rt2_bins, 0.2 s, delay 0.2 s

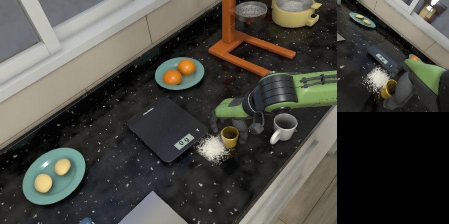R 450 -364 48, 0 0 -100, 78 -63 0, 64, tips 15 7 125, 21 86 126, 4 86 125, -13 87 122. Camera 521 116 675, 12 -67 -73, -99 -1 -14

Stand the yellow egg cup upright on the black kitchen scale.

0 128 128 128 128 128 128 84 128 128 128 128 128 128 128 128 128 128 128 128
